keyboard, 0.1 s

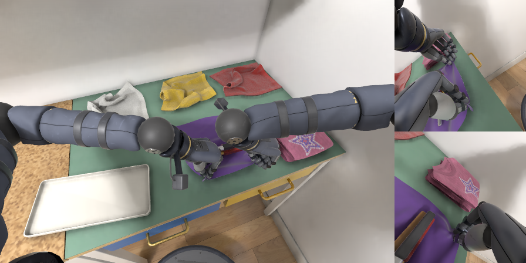R 174 496 291, 4 100 -4, 94 -2 33, 0, tips 14 40 125, 19 51 126, 3 48 126, -13 47 122, -28 49 109. L 28 496 240, 3 100 -5, -95 2 -33, 0, tips 14 -41 124, 23 -49 125, 6 -50 127, -13 -47 122, -27 -49 109. Base. Head 5 52. Camera 1342, 0 79 62, 100 0 0

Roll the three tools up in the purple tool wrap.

R> a1 r4 w4 k2 L> a2 r4 w4 k2
